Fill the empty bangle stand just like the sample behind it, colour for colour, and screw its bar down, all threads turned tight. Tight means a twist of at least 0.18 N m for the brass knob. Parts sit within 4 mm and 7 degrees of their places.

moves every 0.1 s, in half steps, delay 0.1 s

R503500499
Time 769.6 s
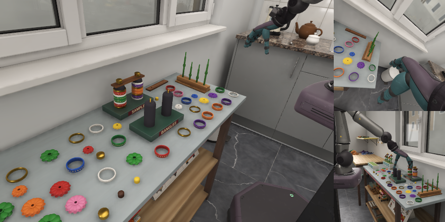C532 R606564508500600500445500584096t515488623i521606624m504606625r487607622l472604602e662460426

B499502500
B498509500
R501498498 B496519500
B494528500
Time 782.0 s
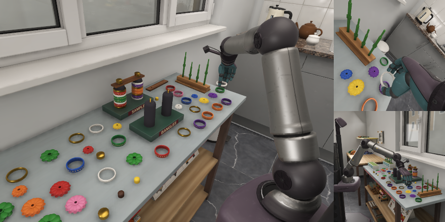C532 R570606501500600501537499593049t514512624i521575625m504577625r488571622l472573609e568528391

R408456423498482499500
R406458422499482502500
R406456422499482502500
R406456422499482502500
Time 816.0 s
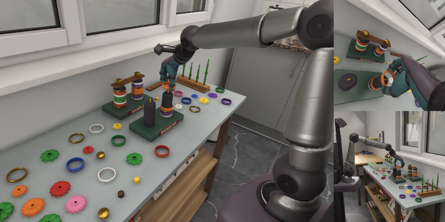C532 R504592447500600500457500590048t515515624i521577626m504580626r488573621l472575609e575514361

hold
R503506499
R502516501
R502532501
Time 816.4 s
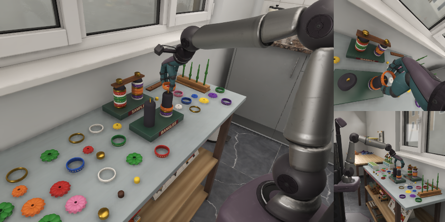C532 R504592447500600500457500590048t515515624i521577626m504580626r488573621l472575609e575514361

R502546501
R501556498
R501560498
R503566499e487508521
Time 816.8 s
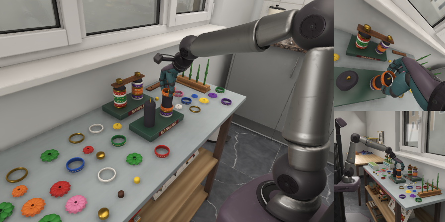C532 R503600447500600500457500590048t515515624i521577626m504580626r488573621l472575609e574515363

R504564499t499503500i500498500e486510523
R504554499t500501500i500499500m500499500
R503538499t500499500i500501500m500501500r500501500l500501500
R503520499t500497500i500504500m500504500r500504500l500504500
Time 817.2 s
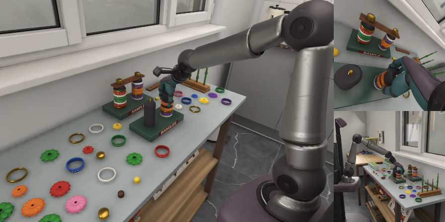C532 R503611447500600500457501590049t516514625i522577626m504579626r488573621l472575609e571517366

Rt500495500i500506500m500506500r500506500l500506500
Rt500493500i500509500m500506500r500512500l500513500
Rt500495500i500506500
hold
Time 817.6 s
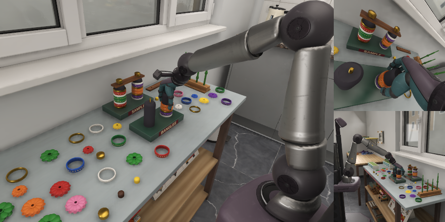C532 R504613447500600500457500590061t516509625i522585626m504586626r488582621l472586610e570517367

Ri499501500
R502492501r500501500
R502480501
R509468505502502501500
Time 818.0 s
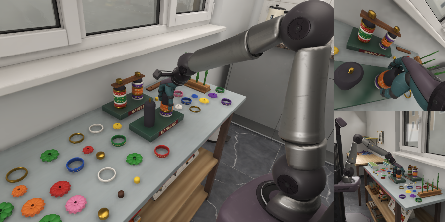C532 R504612447500600500457500590064t515507624i521586626m504586626r488586621l472589609e570517367

R520462511502504501500
R538474525500506500500
R556498540500506500500
R575524554500508500500
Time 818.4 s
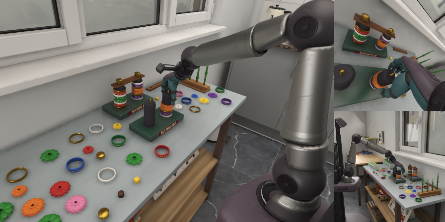C532 R507607450500600500459500591064t515507624i521586626m504586626r488586621l472589609e572516365

R587540563500508500500
R592544566500510500500
R595546568500510500500
R592546565502508501500
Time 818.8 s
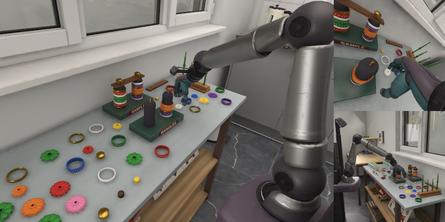C532 R522614461500600500464500593064t515507624i521586626m504586626r488586621l472589609e574517370

R589544563502508501500
R575538553502506501500
R556528540500506500500
R534516524
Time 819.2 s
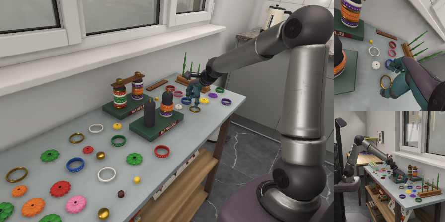C532 R536621471500600500468500595064t515507624i521586626m504586626r488586621l472589609e577520378

R518506510
hold
hold
hold
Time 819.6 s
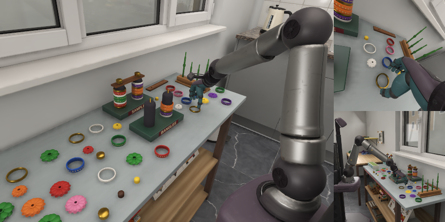C532 R539623473500600500469500595064t515507624i521586626m504586626r488586621l472589609e579521381

hold
hold
hold
R499498497
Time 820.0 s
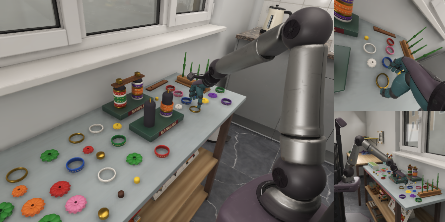C532 R539623473500600500469500595064t515507624i521586626m504586626r488586621l472589609e579521381

hold
hold
hold
R502508501
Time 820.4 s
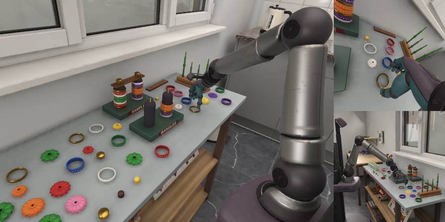C532 R539623473500600500469500595064t515507624i521586626m504586626r488586621l472589609e578520381

R503518499
R503536499
R501548498t500506500i500495500m500495500r500495500l501496500
R501548498t500510500i500490500l501490500
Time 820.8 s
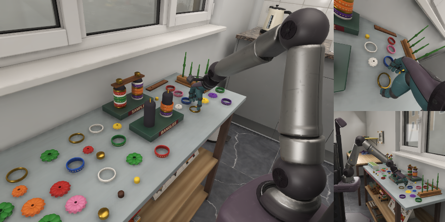C532 R539627473500600500469500595064t515507624i521586626m504586626r488586621l472589609e578521382

R501536498t500505500m500495500r500495500
R503520499t499504500i500496500m500495500r500495500l500498499
Rt499500500m501500500r500495500l500499500
R501512503t500504500i500498500m500499500
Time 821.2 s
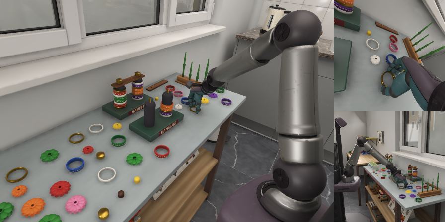C532 R539631473500600501469499595051t515513624i521578626m504580626r488580621l473580609e576523385

R500510506i500497500
R500508506m500499500
R501504504500500500500
R502502501t500506500i500499500m500499500r500496500l500496500
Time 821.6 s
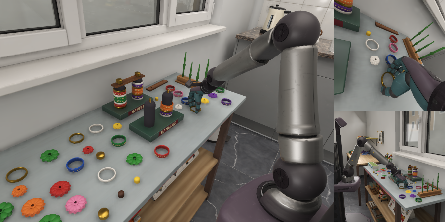C532 R538631474500600500469500595049t515512625i521575625m504579625r488577621l473579610e576523386

hold
hold
Ri500499500m500499500r500498500l500498500
hold
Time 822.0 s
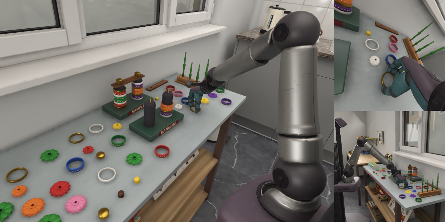C532 R538631474500600500469500595048t515513625i521575625m504579625r488573621l473575610e576523386

hold
R503488499t500506500m500498500r500499500
R501472498
R494438494500498500500
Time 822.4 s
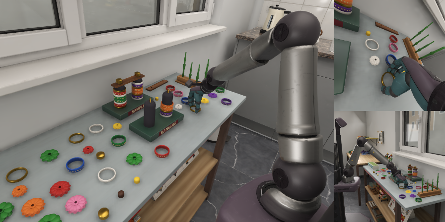C532 R538631474500600500469500595047t515514625i521575626m504579626r488572621l473574610e576523386

R482410484500496500500t500504499i500497499l500499500
R462398468500494500500
R446398454500494500500
R432406444500492500500i500498500
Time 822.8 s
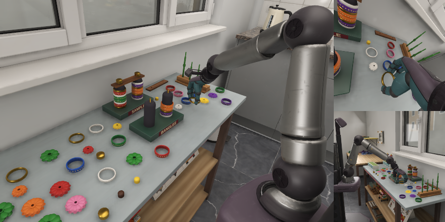C532 R534617471500600500467500594047t515514624i521575625m504579626r488572621l473573610e578520379

R425410439500492500500
R423414439500492500500
R424414437500492500500
R426416437500492500500
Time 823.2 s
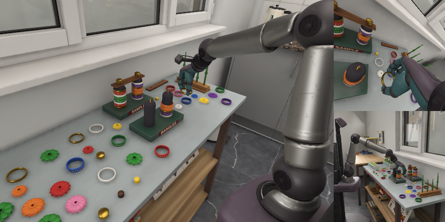C532 R521601461500600501462500593047t515514624i521575625m504579626r488572621l473573610e578516368

R427420440
R434444444498494499500
R444472454498494499500
R459502465
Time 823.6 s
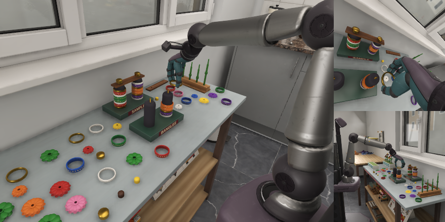C532 R509589451501600500459500591047t515514624i521575625m504579626r488572621l473573610e578514362

R472518476499496502500
R485518487
R496510494
hold
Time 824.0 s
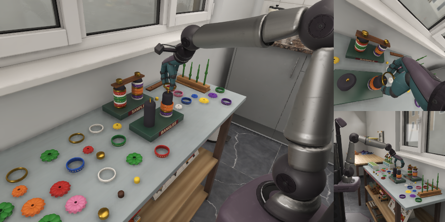C532 R504591447500600500457500590047t515514624i521575625m504579626r488572621l473573610e577515362

hold
hold
hold
hold
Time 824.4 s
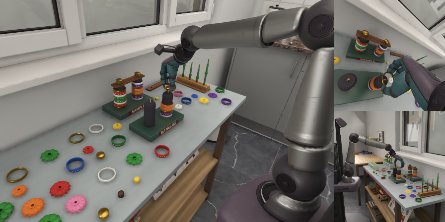C532 R504592447500600500457500590047t515514624i521575625m504579626r488572621l473573610e576515362

R504498499
hold
hold
hold
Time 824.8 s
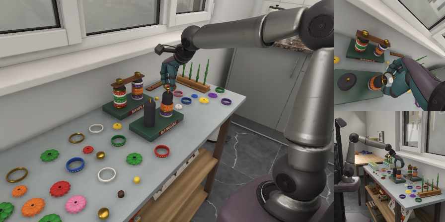C532 R504591447500600500457500590047t515514624i521575625m504579626r488572621l473573610e577514362

R500506500
R498514499
R496530499
R496540499
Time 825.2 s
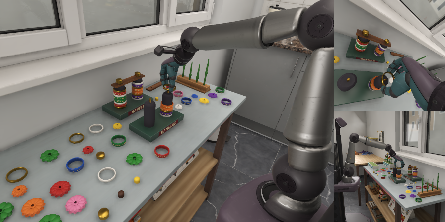C532 R503593447500600500457500590047t515514624i521575625m504579626r488572621l473573610e576515362

R499548497
R501550498e492504518
R503554499e491506520
R502552501t500503500i500498500
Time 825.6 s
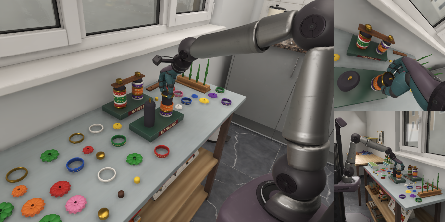C532 R503601447500600500457500590047t515514624i521575625m504579626r488572621l473573610e574515364

R503544499t500501500i500499500m500499500
R503530499t500499500i500501500m500501500r500501500l500501500
R503516499t500497500i500503500m500504500r500504500l500504500
Rt500495500i500506500m500506500r500506500l500506500
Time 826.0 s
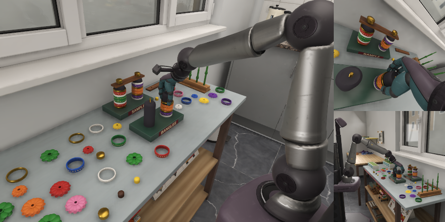C532 R503609447500600500457500590049t516513624i521576625m504579626r488572621l473574610e573516367

Rt500492500i500510500m500508500r500513500l500514500
Rt500495500m500505500r500512500
hold
hold
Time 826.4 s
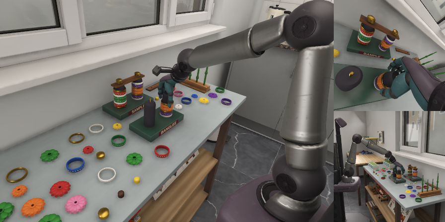C532 R503609447500600500457500590064t515507624i521585626m504587626r488585621l472588610e572517367

R503484499
R506470502500502500500t500501500l500501500
R516452508500504500500
R530448518500508500500
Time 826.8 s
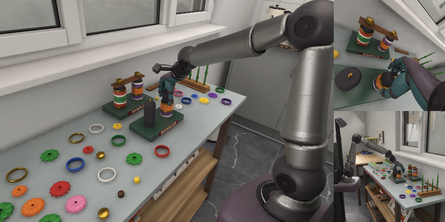C532 R503606448500600500457500590064t515507624i521586625m504587626r488587621l473589609e573516367

R556466534500510500500
R578492549500512500500
R598516560500514500500
R606526567500514500500
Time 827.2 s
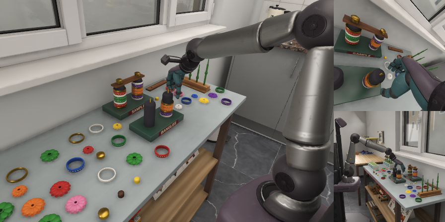C532 R513602454500600500463500593064t515508624i521586625m504587626r488587621l473588609e576515365

R610532568502514501500
R610532568502514501500
R610532568502514501500
R610532568500516500500
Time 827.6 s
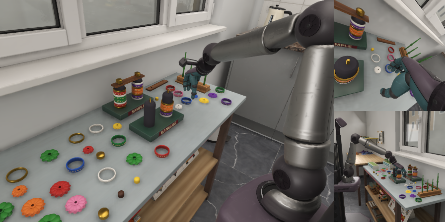C532 R531607465500600500471500596064t515508624i521586625m504587626r488587621l473588609e579516369

R612532569500516500500
R610532568500516500500
R610532568500514500500
R610532568500514500500
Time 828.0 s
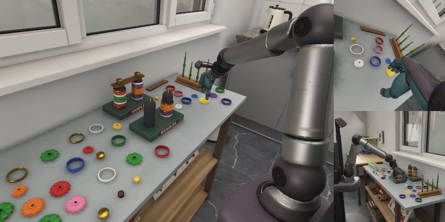C532 R550613477500600500480500598064t515508624i521586625m504587626r488587621l473588609e582518376

R610532568502514501500
R608532568503514499500
R604530566503514499500
R597528562501514498500e539532553
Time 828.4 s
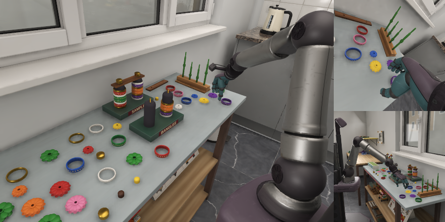C532 R569619489500600500488500599064t515508624i521586625m504587626r488587621l473588609e587522385

R579522547500512500500e534526543
R556516534
R528508516
hold
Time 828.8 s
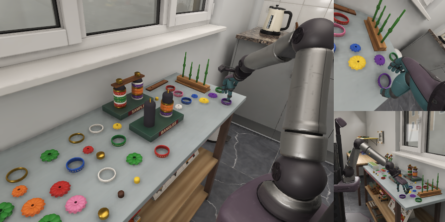C532 R582623497500600500494500600064t515508624i521586625m504587626r488587621l473588609e593527393

hold
hold
R501498498
hold
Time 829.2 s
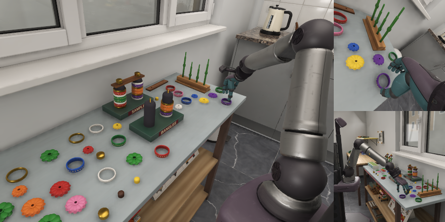C532 R583623498500600500494500600064t515508624i521586625m504587626r488587621l473588609e594527394

hold
R499498497
hold
hold
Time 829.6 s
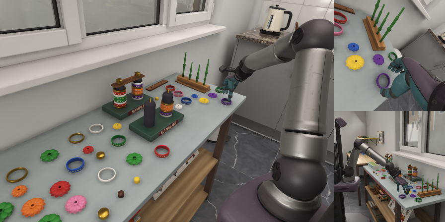C532 R583623498500600500494500600064t515508624i521586625m504587626r488587621l473588609e594527394

hold
R501506498
R501514496
R501530496
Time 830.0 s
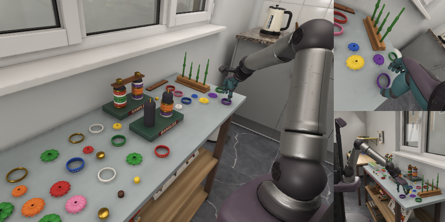C532 R583624498500600500494500600064t515508624i521586625m504587626r488587621l473588609e594527394

R499538496t500505500i500495500m500494500r500495500l500497500
R499538496m500490500l500490500
R499528497i500495500m500495500r500495500
R501516498t499504500i500495500m500495500r500495500
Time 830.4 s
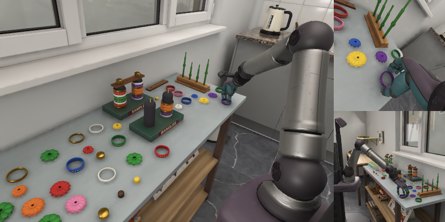C532 R583630497500600500494500600054t516511624i521582625m504580626r488583621l473581611e594529396

Rt499504500i500495500r500495500l499501499
Rt500504500l500501499
Rt500502500i500499500m500499499r500494500l500497500
Rt500503500m500498499l500496500
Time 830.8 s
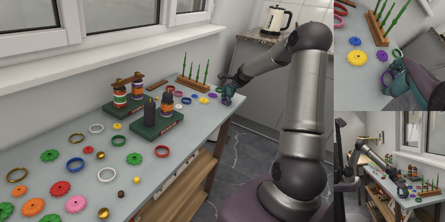C532 R583631497500600500494500600049t515513625i521577626m504578626r488577621l472579609e594530397

Rt500504500i500498500m500497500r500495500l500495500
R501492498m500497500
R501476498
R494452494
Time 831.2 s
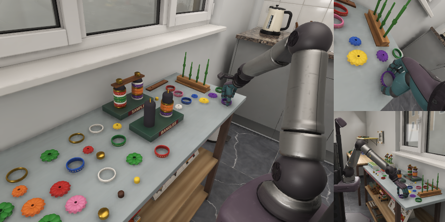C532 R583631497500600500494500600048t515514625i521577626m504578626r488572621l472574609e594530397

R479422487502496501500
R457410471500494500500
R431416454500492500500
R410430441500490500500
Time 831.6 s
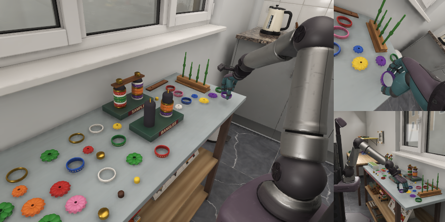C532 R578619495500600501492499600048t515513625i521576626m504578626r488572621l472574609e593525391

R400440433500490500500
R398444432500490500500
R396446432500490500500
R397446430498490499500
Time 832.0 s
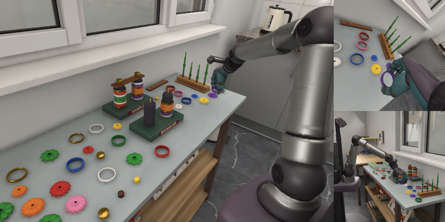C532 R561608484500600501486499599048t515513625i521576626m504578626r488572621l472574609e587519380

R397446430500492500500
R397446430500492500500
R396446432500490500500
R396446432497490501500
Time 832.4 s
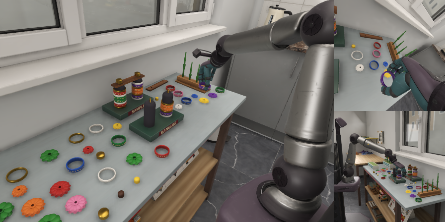C532 R543599472500600501481499598048t515513625i521576626m504578626r488572621l472574609e582516370

R396446432497490501500
R395450429500490500500
R395456429500490500500
R395474429500490500500
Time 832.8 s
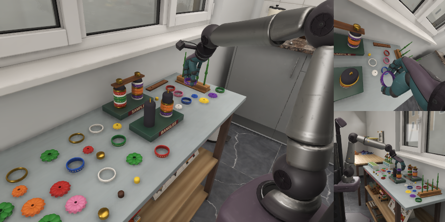C532 R524590460500600500475500597048t515513625i521576626m504578626r488572621l472574609e580514363

R398494432500490500500
R412512441500492500500
R437518456499494502500
R463516473
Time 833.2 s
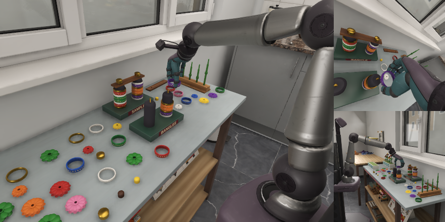C532 R507589449501600501470500595048t515513625i521576626m504578626r488572621l472574609e577514361

hold
Rt501505499
hold
hold
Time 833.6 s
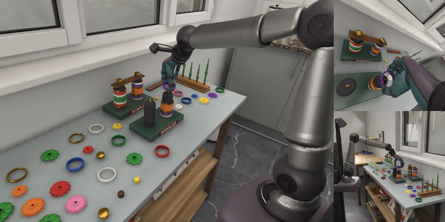C532 R504591447500600500469500595048t515514624i521577626m504578626r488572621l472574609e576514362

hold
hold
R504500501
hold
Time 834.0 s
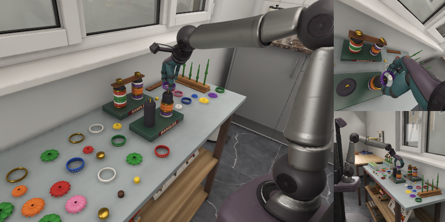C532 R504591447500600500469500595048t516514624i521577626m504578626r488572621l472574609e576514362

hold
hold
R502508501
R502518501
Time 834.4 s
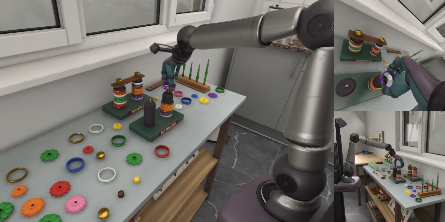C532 R504591447500600500469500595048t516514624i521577626m504578626r488572621l472574609e576514362

R500534500t499504500m501497499
R501548498
R501558498e491508520
R503560499t500503500i500499500m500498500
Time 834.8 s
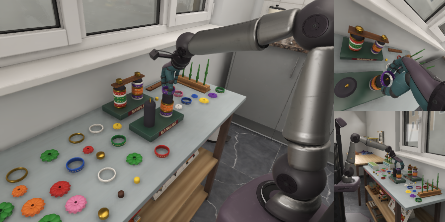C532 R504598448500600500469500595048t515514624i521577626m504578625r488572621l472574609e574515363

R503550499t500501500m500499500
R503536499t500499500i500501500m500501500r500501500l500501500
R503520499t500497500i500504500m500503500r500504500l500504500
Rt500495500i500506500m500505500r500506500l500506500
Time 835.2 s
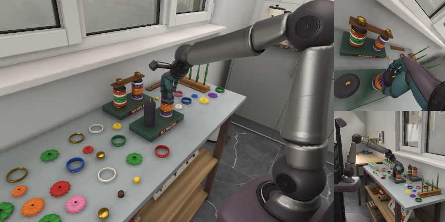C532 R503606447500600500469500595050t515513624i521577626m504579626r488572621l472574609e573516366

Rt500493500i500509500m500508500r500513500l501512500
Rt500496500m500506500r500511500
hold
Rr500503500
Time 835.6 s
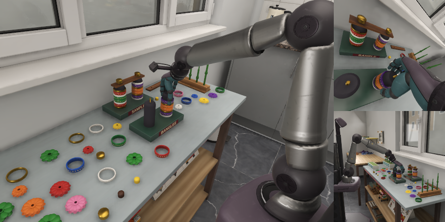C532 R504607448500600500469500595064t515507624i521586626m504586626r488585621l473586609e573516367

R503492499l500501500
R503478499500498500500
R514462503
R532450511500496500500l499501500
